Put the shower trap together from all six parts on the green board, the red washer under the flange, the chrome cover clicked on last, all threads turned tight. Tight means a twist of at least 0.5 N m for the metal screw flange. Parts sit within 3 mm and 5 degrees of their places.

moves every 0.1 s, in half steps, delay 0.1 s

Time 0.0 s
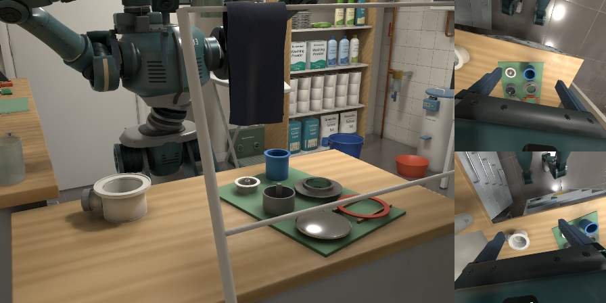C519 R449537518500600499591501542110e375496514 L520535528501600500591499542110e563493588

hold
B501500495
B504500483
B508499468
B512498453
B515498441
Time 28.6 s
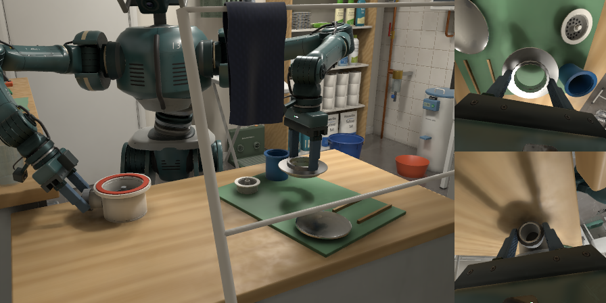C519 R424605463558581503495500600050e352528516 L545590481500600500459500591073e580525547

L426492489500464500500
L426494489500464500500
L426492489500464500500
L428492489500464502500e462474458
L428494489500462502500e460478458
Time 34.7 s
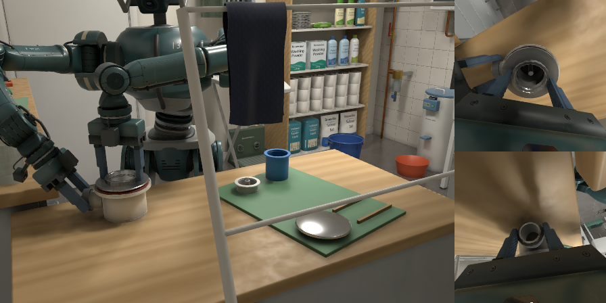C519 R424605463558581503495500600050e352528516 L444590464501600499596499471073e508529503

L500502502502562502500
hold
L500502502502504500500
hold
L500502502502502500511
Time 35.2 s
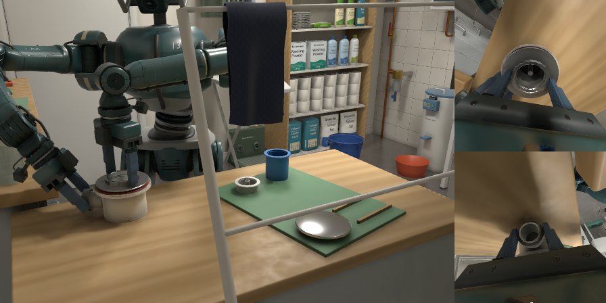C519 R424605463558581503495500600050e352528516 L444590464501600499573499432073e508530503

hold
L500502500
hold
hold
L500498500
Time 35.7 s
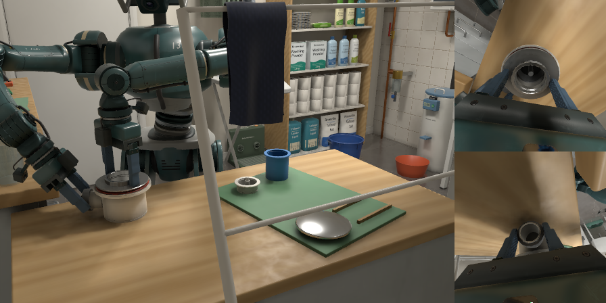C519 R424605463558581503495500600050e352528516 L444590464501600500572500431084e508531503

L500496500500492500500
L500496500500456500500
L500498500500418500500e500488502
L500500500500402500500
L500500500502398500500
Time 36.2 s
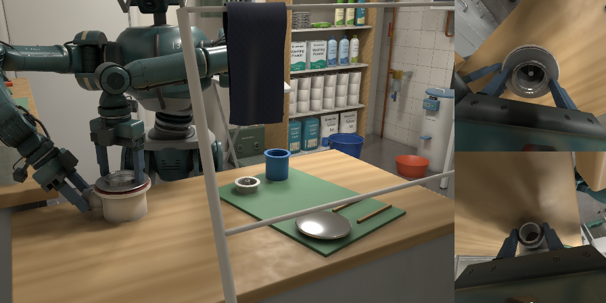C519 R424605463558581503495500600050e352528516 L444590464500600500594500466084e508529503

L502500498502398500500
L502500498500398500500
L500500500500398500500
L500500500500396500500
L500500500500398500500e498486502
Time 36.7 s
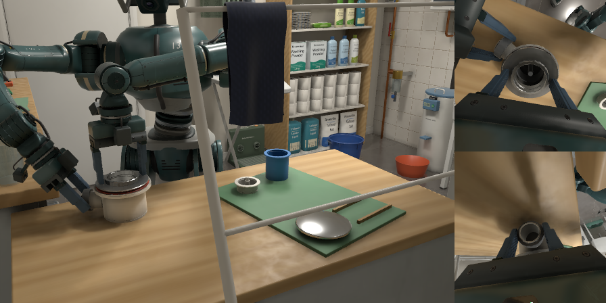C519 R424605463558581503495500600050e352528516 L444590464500600500581500558084e508528503

L500502500500398500500
L500500500500398500500
L500500500502398502500
L500500500502398502500
L500500500500396500500
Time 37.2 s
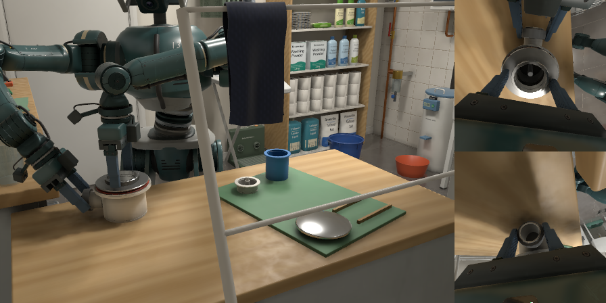C519 R424605463558581503495500600050e352528516 L445590464500600500499500600084e507525504

L498500500500396500500
L500500500502398500500e494484504
L500500500502398500500
L500500500500398500500
L500500500500398500500
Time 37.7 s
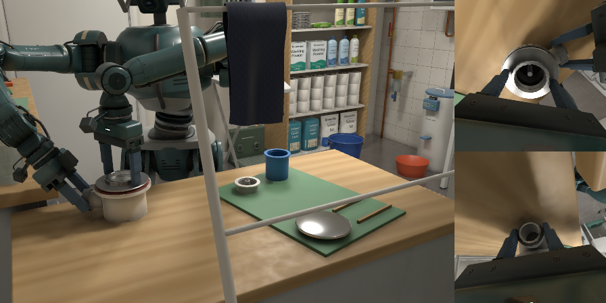C519 R424605463558581503495500600050e352528516 L444590464500600500416500555084e506522504

L500500500502398500500
L500500500502396500500
L500500500500404500500
L500500500500440500500
hold
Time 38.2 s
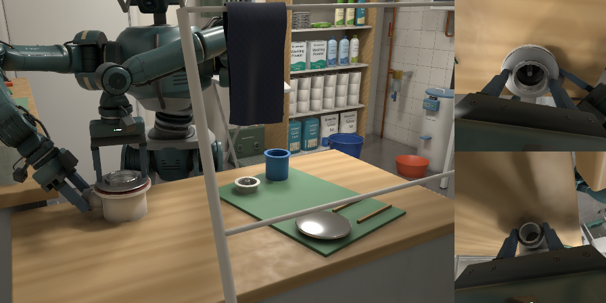C519 R424605463558581503495500600050e352528516 L444590464500600500405500468084e505519505

hold
L500500500500500500500
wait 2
L500500500500500500460
L500500500500500500460
L500500500500500500460
L500500500500500500490
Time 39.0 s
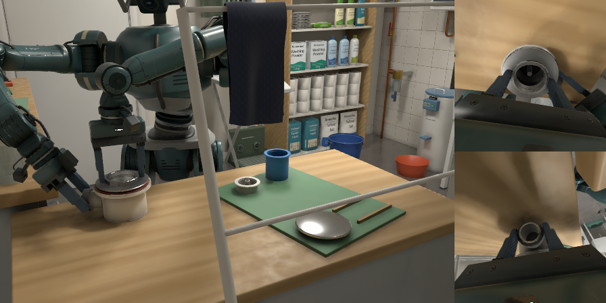C519 R424605463558581503495500600050e352528516 L444590464500600500407500464074e505518505

L500500500500500500490
L500502500500500500490
L500504500500508500500
L500504500500544500500
L500504500500584500500
L500504500500602500500
